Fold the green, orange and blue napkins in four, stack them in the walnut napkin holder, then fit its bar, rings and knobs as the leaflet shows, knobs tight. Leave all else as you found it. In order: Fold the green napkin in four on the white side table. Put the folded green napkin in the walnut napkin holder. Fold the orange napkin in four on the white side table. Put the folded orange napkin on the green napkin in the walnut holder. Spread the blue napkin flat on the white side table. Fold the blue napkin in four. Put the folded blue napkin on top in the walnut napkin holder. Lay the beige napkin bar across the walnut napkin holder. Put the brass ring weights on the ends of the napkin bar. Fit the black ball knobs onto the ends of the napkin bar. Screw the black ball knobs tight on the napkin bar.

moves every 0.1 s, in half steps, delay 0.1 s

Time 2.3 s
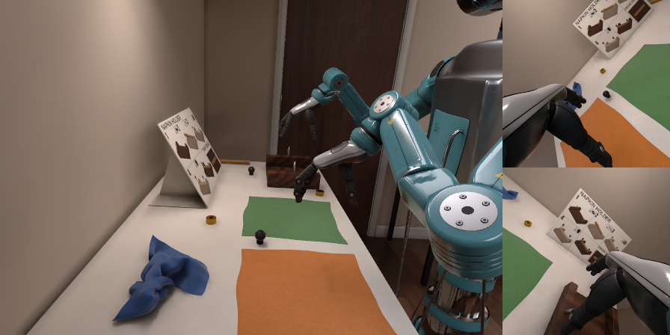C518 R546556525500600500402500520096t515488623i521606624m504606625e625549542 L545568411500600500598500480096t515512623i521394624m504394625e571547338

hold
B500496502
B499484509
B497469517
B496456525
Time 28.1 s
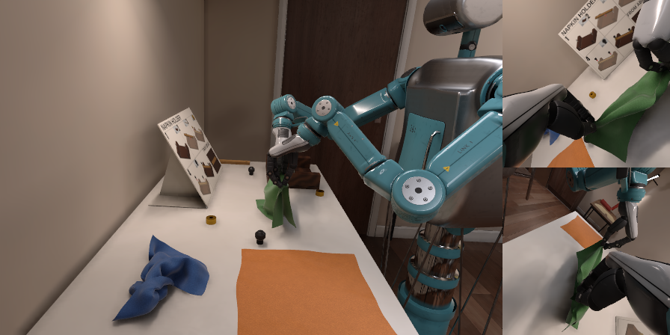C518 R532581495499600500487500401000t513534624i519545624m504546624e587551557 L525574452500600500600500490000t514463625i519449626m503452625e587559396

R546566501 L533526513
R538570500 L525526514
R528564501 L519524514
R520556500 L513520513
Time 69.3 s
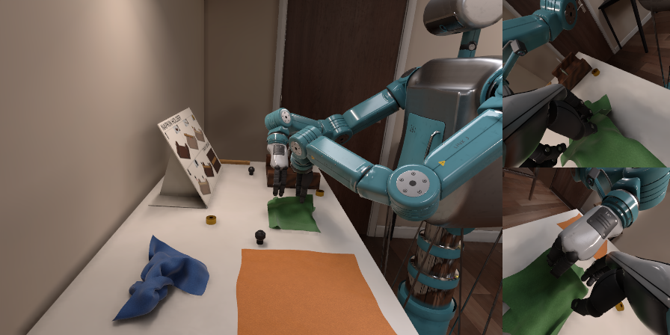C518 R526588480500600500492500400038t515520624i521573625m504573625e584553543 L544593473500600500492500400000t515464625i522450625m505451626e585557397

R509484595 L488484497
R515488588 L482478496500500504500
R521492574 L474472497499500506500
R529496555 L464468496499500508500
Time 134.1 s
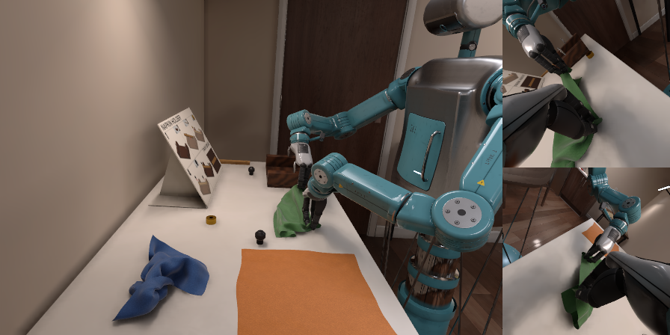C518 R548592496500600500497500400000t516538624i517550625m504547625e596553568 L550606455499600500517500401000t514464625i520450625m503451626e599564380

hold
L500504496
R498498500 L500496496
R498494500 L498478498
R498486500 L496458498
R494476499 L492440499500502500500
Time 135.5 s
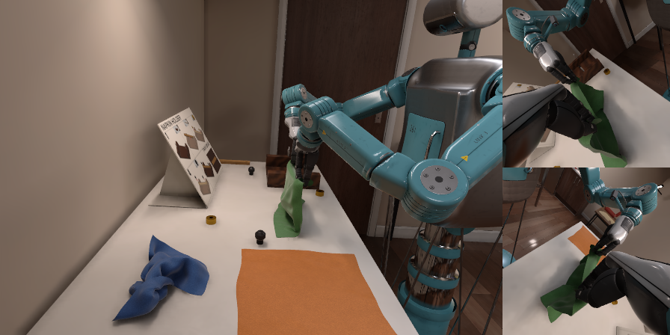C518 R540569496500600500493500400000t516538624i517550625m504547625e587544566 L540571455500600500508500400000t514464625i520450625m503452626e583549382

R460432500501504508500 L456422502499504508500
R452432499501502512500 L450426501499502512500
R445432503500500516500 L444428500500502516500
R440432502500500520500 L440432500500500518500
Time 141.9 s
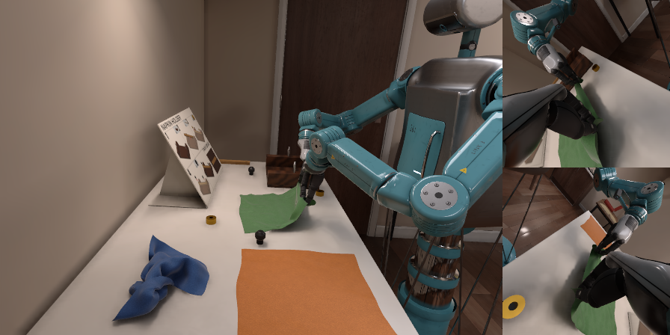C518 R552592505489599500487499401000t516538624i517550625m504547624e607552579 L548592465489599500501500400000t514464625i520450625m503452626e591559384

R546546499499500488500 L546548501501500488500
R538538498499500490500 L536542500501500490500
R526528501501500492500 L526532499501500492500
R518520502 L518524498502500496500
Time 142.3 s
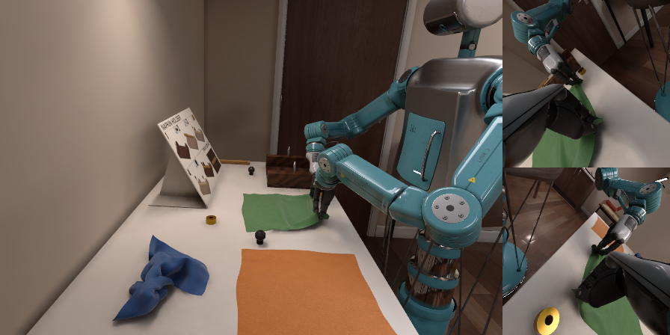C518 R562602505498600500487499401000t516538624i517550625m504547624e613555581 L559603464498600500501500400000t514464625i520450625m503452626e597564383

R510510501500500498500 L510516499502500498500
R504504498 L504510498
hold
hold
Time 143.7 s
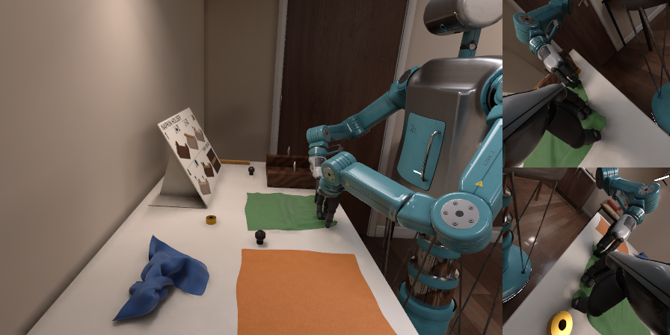C518 R565605505500600500487500401039t515519624i521574625m504572626e614556581 L561606462500600502501502400038t515480624i521427625m504426625e600565380

Ri500501500 L499504486t500506500i500498501m500497500
L500504484m500503501
L501504486t500505501m499506502
L499504486i500503500
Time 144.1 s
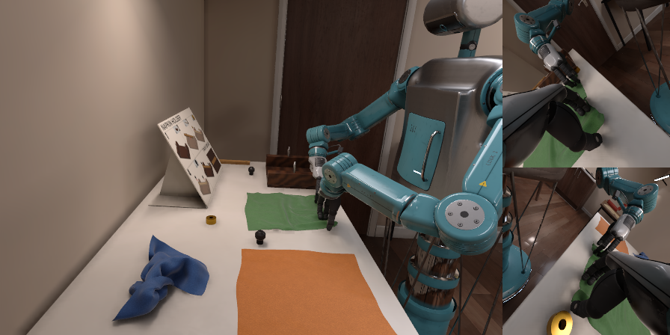C518 R565605505500600500487500401045t515517624i521576625m504577625e614556581 L561606460500600502501502400048t515484624i521422625m505420625e601564378

L500504484
L500504484i500502500
L501504486t500501501
L501504488
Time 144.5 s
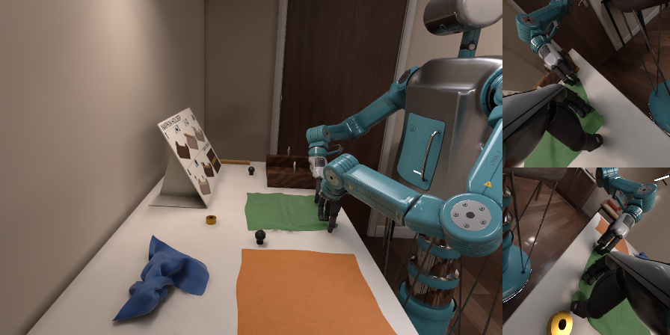C518 R565605505500600500487500401045t515517624i521576625m504577625e614556581 L561606457500600502501502400046t515485624i521424625m504424626e602564376

L499506488
hold
Lt499503500i500499500
hold
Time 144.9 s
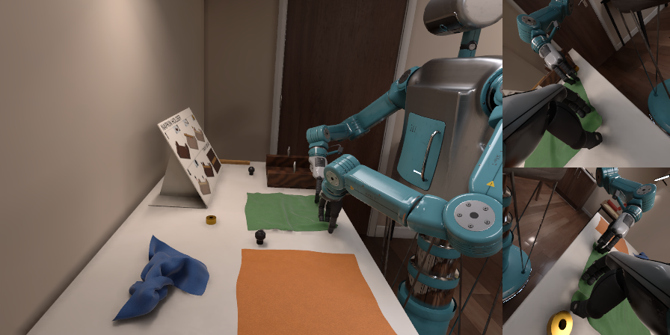C518 R565605505500600500487500401045t515517624i521576625m504577625e614556581 L561606456500600501501501400043t516482624i521424626m504424626e602563375

hold
R500492500 L500498498
R498484500 L500488498502500500500
R496472500500504500500 L496474498502496500500
R492466499500512500500 L492464499500488500500t500499500
R482464500500524500500 L482462498500474500500t500498500
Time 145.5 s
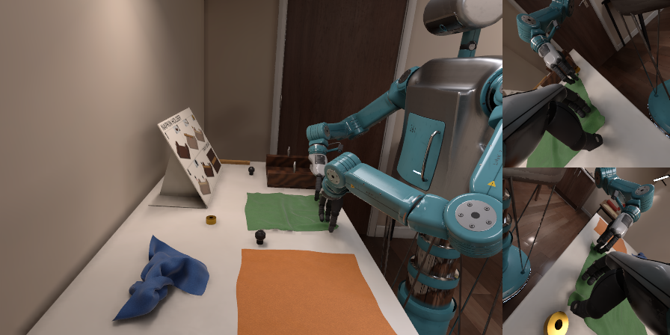C518 R565601505500600500485500401045t515517624i521576625m504577625e613554582 L561602455500600502504502400046t515485625i521424626m504424626e602562374

R472466499500536500500 L472464495500462500500
R462474496500550500500 L465472492500450498500
R454480496500558500500 L459480490500438500500
R450486495500564500500 L457484492500434500500
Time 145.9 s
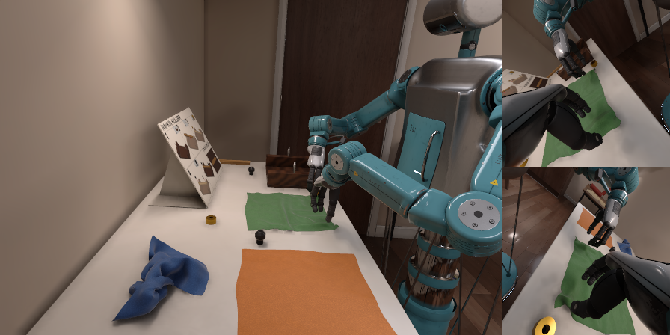C518 R559595504500600500461500408045t515517624i521576625m504577625e613554581 L556596454500600502529502404045t515483625i521424626m504424626e602562374

R450490495500564500500 L455486492500432500500
R450494497500564502500 L455492492498432500500
R450498497500566502500 L455496492498432500500
R452502495500566500500 L455498492498432500500
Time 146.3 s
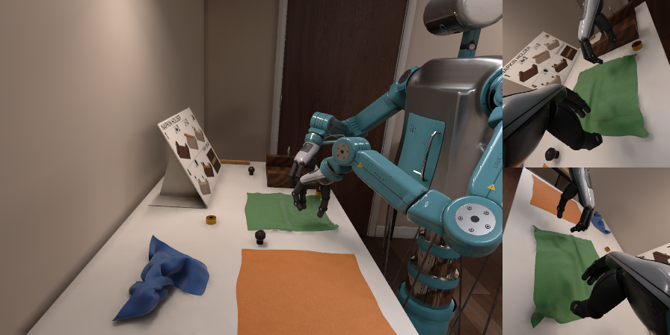C518 R548592504500600500424500435045t515517624i521576625m504577625e611559575 L546593452500600501571501430045t515483625i521424626m504424626e603566378

R452506495502564500500 L455502492498432500500
R456506496502558500500 L459504492500440500500
R464504496502548500500 L467502493500450500500
R474504497502536502500 L476502496498462500500
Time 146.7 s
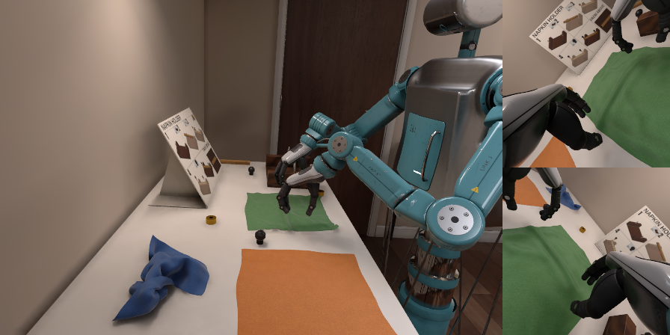C518 R538593503501600500403501477045t515517624i521576625m504577625e607565563 L537593450500600501596500471045t515483625i521424626m504424626e602569388

R484502498500522502500 L484502498498476500500
R492502499500510500500 L492500499498488502500
hold
hold
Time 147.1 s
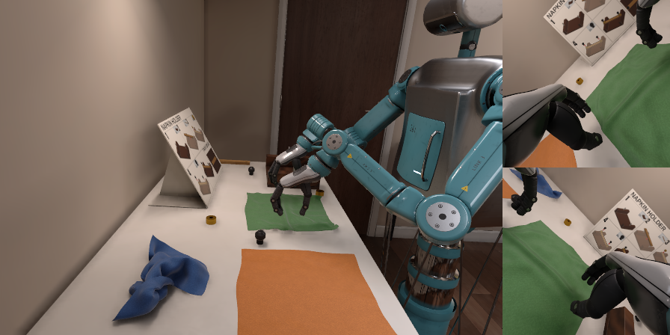C518 R534593503500600500400500495045t515517624i521576625m504577625e604567557 L533594450500600500600500491045t515483625i521424626m504424626e601570394

hold
R501506508 L503508508
R504514517 L509516515500500498500
R506528525500498500500 L512528521500498498500
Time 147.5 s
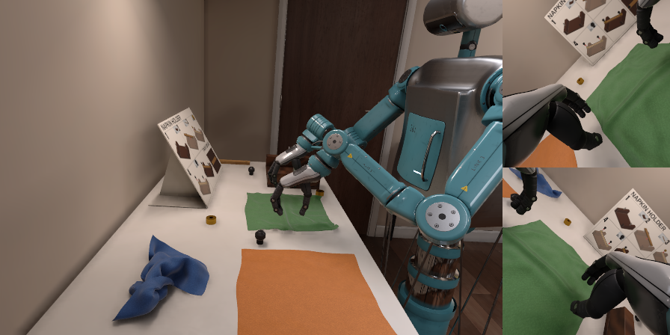C518 R534594503500600500400500495045t515517624i521576625m504577625e605567558 L533594450500600500600500491045t515483625i521424626m504424626e601570394

R507538527500496500500 L512536521500496500500
R506542525 L510542519
R504542517500498500500 L509542515
R503534510 L503534508
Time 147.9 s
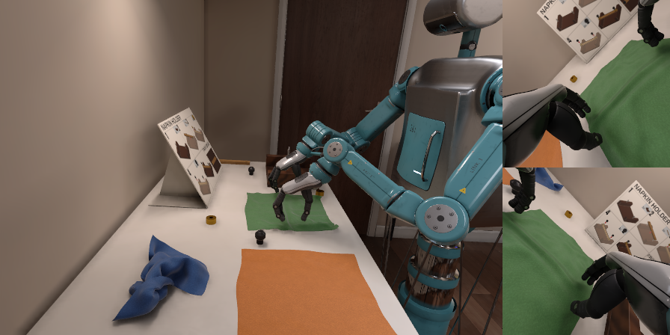C518 R536601508500600500400500493045t515517624i521576625m504577625e610568562 L535601454500600500600500493045t515483625i521423626m504424626e604573397

R502526502 L502526502
R500516500 L500516500
R500512500e498498504 L500510500
Rt501501500 L500510500
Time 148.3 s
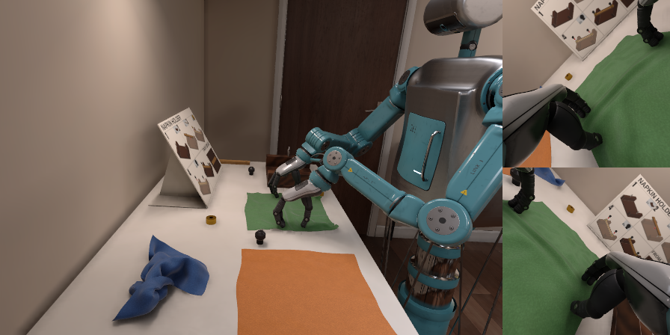C518 R536606510499600500400499493044t515517624i521576625m504576625e612569563 L536606456500600500600500493044t515483625i521424625m504424625e605574398

hold
R502512500t501501501 Lt501499500
Rm501500501 Li501500500
Rt501503501i500498501m500498501 Lt501497500i501503500m500503500
Rt501505500i500496500m500496500 Lt501495500i500505500m500505500
R500512500500500498500t501506500i500495500m500495500 Li500505500
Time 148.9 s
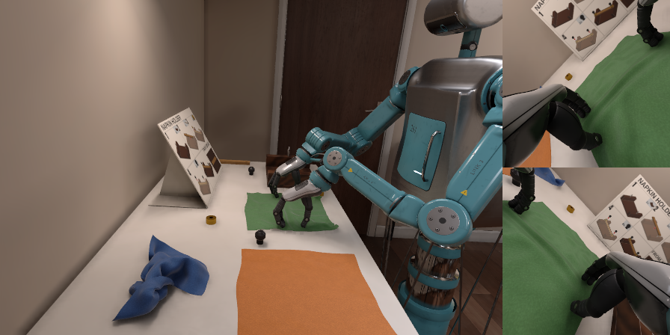C518 R536606510500600500400500493044t515517625i521576625m504576625e611568563 L536606456500600500600500493044t515483624i521424625m504424625e605574398

Ri500494500m500495500 Lt501495500i500505500m500505500
Rt500505500i500495500m500495500 Lt500495500i500505500m500505500
Rt500505500i500495500m500495500 Lt500495500i500505500m500505500
Rt500505500i500494500m500495500 Lt500494500i500505500m500505500
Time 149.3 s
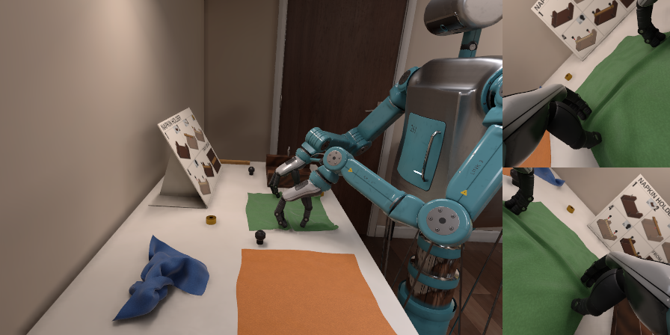C518 R535606509500600500400500493033t515521625i521570626m504569625e611568563 L536606456500600500600500493034t515480625i521430625m504431625e605574398

Rt500506500i500494500m500495500 Lt501494500i500505500m500505500
Rt500506500i500494500m500495500 Lt501493500i500505500m500505500
Rt500507500i500494500m500495500 Lt501493499i500505500m500505500
Rt501507499i500494500m500495500 Lt501492499i500505500m500505500
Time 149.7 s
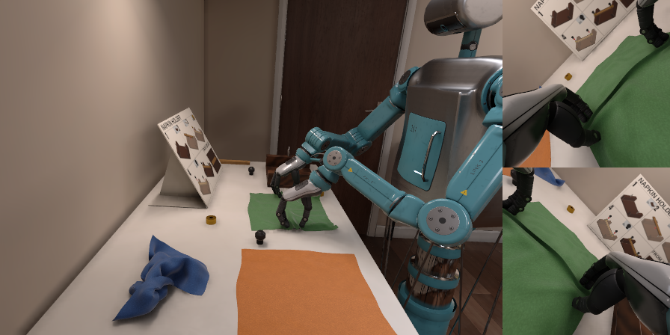C518 R536606509500600500400500493025t515524625i521564626m504564625e611568563 L536606456500600500600500493027t515478625i521435625m504437625e605574398

Rt501508499i500494500m500495500 Lt500492499i500505500m500505500
Rt501507499i500494500m500495500 Lt500495500i500505500m500505500
Rt500505500i500494500m500495500 Lt500496500i500505500m500505500
Rt500504500i500494500m500495500 Lt500496500i500505500m500505500
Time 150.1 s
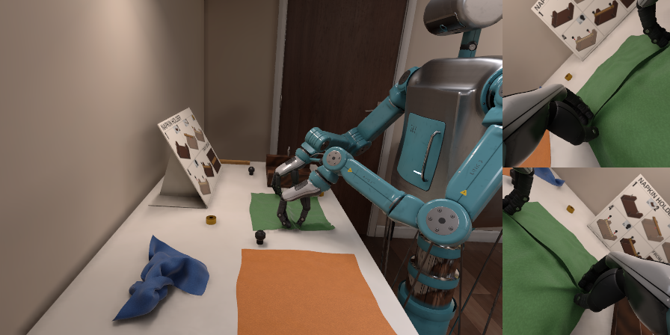C518 R535606509500600500400500493011t515531624i521556626m504558625e611568563 L536606456500600500600500493013t515470624i521441625m504443625e605574398

Rt500504500i500494499m500495500 Lt500495500i500505500m500505500
Rt500505500i500494499m500495500 Lt500495500i500505500m500505500
Rt500505500m500495500 Lt500494500i500505500m500505500
Rt499500500m500495500 Lt500493500i500505499m500505500
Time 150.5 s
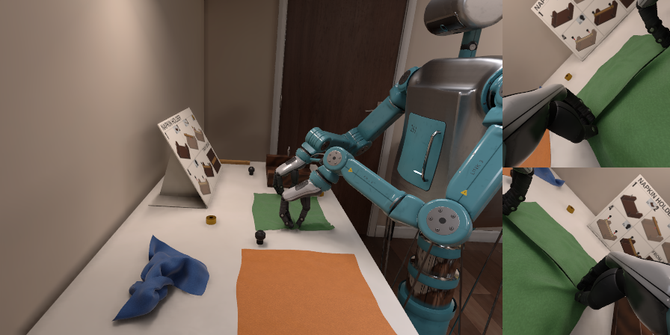C518 R536606509500600500400500493002t515534624i521551625m504552625e611568563 L536606456500600500600500493005t515468625i521447625m504449625e605574398

Rt500504499i500497499m500498499 Lt500492500i500505499
R502514502t501512496i499493497m500496498 Lt500491499
Rt501519494i499489495m501495497 Lt500489499
Rt502520493i499488495 Lt501490497m500502499
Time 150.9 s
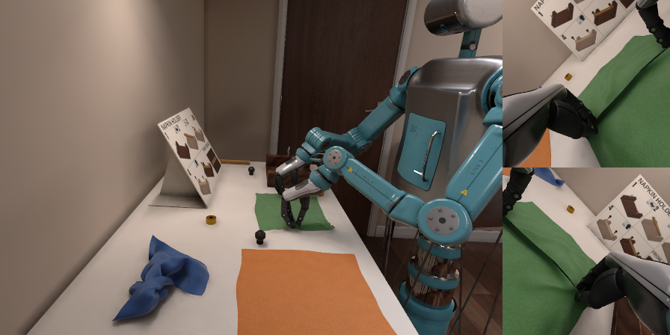C518 R536606509500600500400500493000t515534625i521549625m504550625e611568563 L536606456500600500600500493000t515466626i521451625m504452626e605574398

Lt501483495i499507498m501505498
Lt502477491i498511495m501507496
Lt502476491i498512495m501507496
Rm500494497
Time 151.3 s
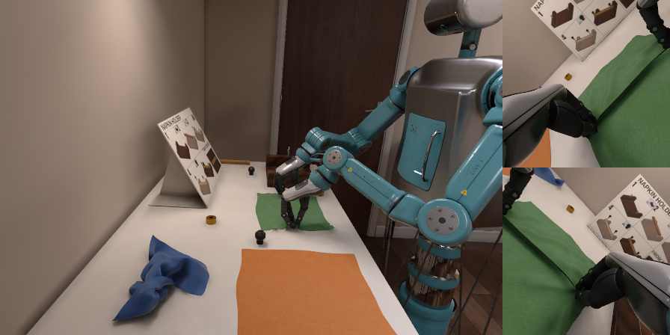C518 R536606510500600500400500493000t515536624i523548625m505550625e611568563 L536606456500600500600500493000t514465626i521452625m504453626e605574398

Lt503475491
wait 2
R502504500 L498504496
R502494500 L498494496
R500474500 L500474496
R500454500t502518494 L500452500
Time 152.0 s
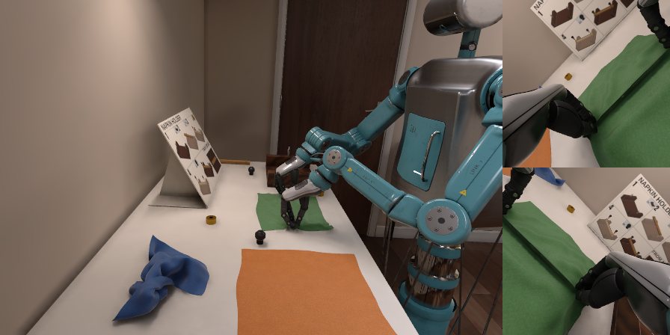C518 R536605510501600500400501493000t515537624i524548625m505549625e611568563 L536606456501600500600499493000t514465626i521452625m504453626e605574398

R500436500 L500436500
R500424500i496489495 L500426500
R500416500t502518494 L500416500e463476506
R500410500 L500410500e448462495
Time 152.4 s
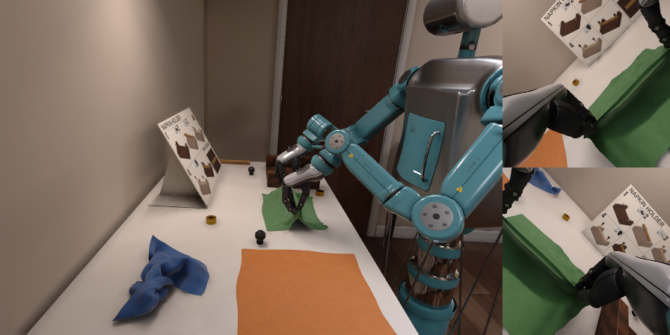C518 R536593510500600500400500493000t515537624i523548625m505549625e607565564 L536593456500600500600500493000t514465626i521452625m504453626e601572399

R498412500i497488495 L498412500e446458497
R498420500500500500500i497487494m500494497 L500420500e455464506
R500438500 L500438500e464468502
R500458500 L500458500e471470493
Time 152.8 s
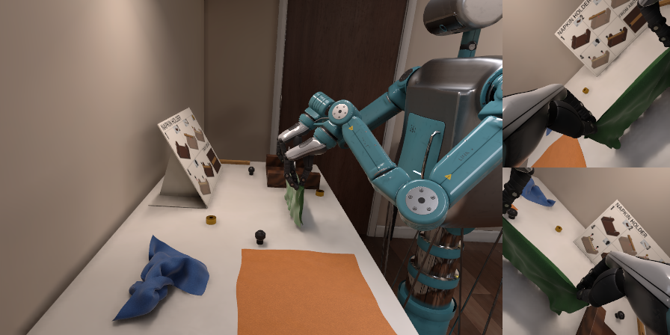C518 R536574509500600500400500493000t513538624i520549625m504549625e599560563 L536574456500600500600500493000t514465626i521452625m504453626e591564399

R500480500 L500480500e483480492
hold
hold
hold
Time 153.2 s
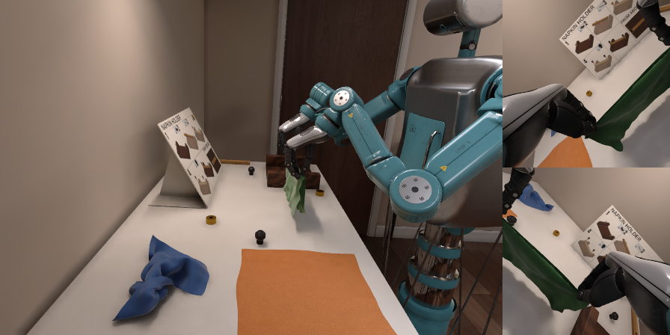C518 R536569509500600500400500493000t512538624i517550625m504549625e597558562 L536569456500600500600500493000t514465626i521452625m504453626e587560398

hold
hold
hold
hold
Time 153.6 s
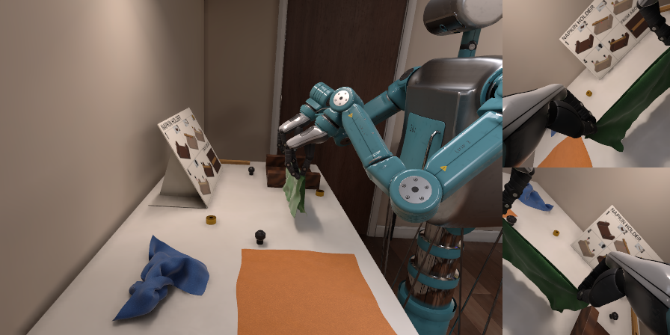C518 R536569509500600500400500493000t512538624i517550625m504549625e597558562 L536569456500600500600500493000t514465626i521452625m504453626e587560398

hold
R502500500 L500500498
R510500497 L509500495
R521502494 L521502492
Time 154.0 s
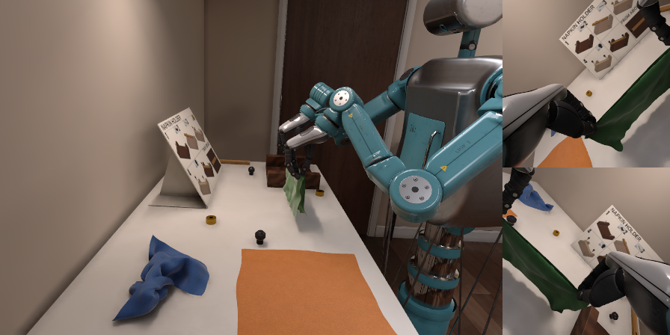C518 R536569509500600500400500493000t512538624i517550625m504549625e597558562 L536569456500600500600500493000t514465626i521452625m504453626e587560398

R539504490 L537504488
R556504485500502500500 L552504483500502500500
R570506481 L564506480
R574510479500502500500 L571512477
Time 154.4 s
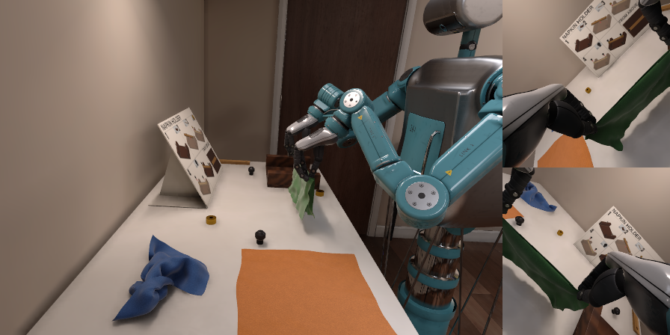C518 R544569507500600500400500494000t512538624i517550625m504549625e599560562 L543569453500600500600500492000t514465626i521452625m504453626e590562395

R562518482502502498500 L558518480500502498500
R542524486500502496500 L538524486
R507528493501502494500 L505528492499502494500
R474530497501500492500 L474528497499502492500
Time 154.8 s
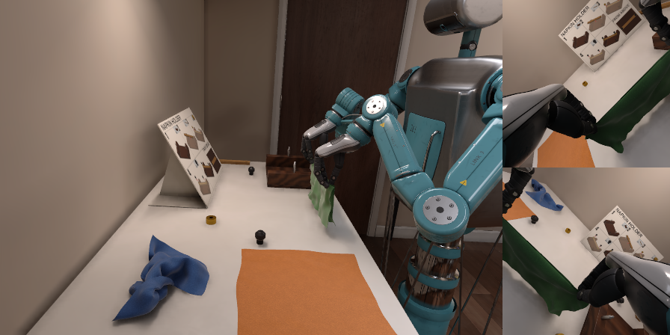C518 R557573503500600500400500495000t513538624i517550625m504549625e604565561 L555573449500600501600500491000t514465626i521452625m504453626e597567390

R446528499501500490500 L448526499499500490500
R430524501499500490500e475486491 L430526499499500490500
R423528503499500490500e471484491 L424528501501500490500
R425534503499500490500 L424534501501500490500
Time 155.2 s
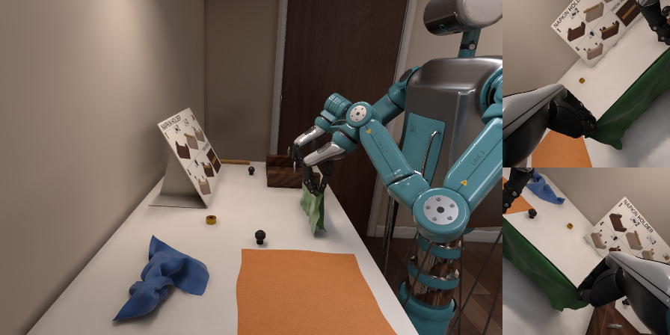C518 R548578503507600500400507496000t513538624i517550625m504549625e601564559 L547578449507600499599493491000t514465626i521452625m504453626e596566391

R430542501499500488500 L430542501501500488500
R434548502499500488500 L436548502501500488500
R441556502499500490500 L442556500499500490500
R451562503499500490500 L450562501499500490500
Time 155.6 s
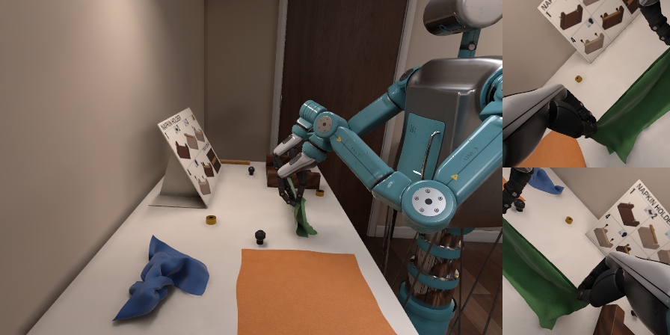C518 R533587503516599500401516496000t513538624i517550625m504549625e596561555 L532587449516599500598484491000t514465626i521452625m504453626e591563395

R462562502499498490500 L462560500501500490500
R470554501499498492500 L472554499501500492500
R480540500501500494500 L480540500501500494500
R488526501 L488526501500500496500e494494503
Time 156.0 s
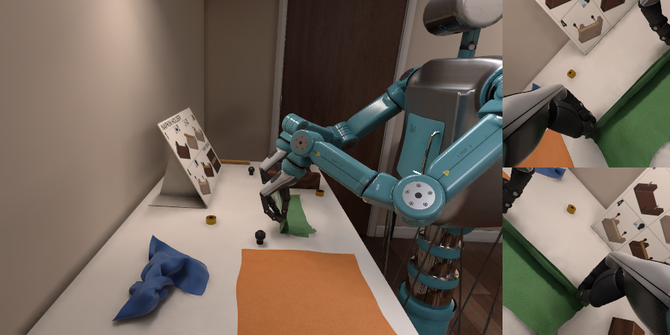C518 R525601503525597499403525495000t513538624i517550625m504549625e593561549 L524601449525597499596475491000t514464626i521452625m504453626e589562400

R494514501500500500500 L494514499
hold
L500500500
hold
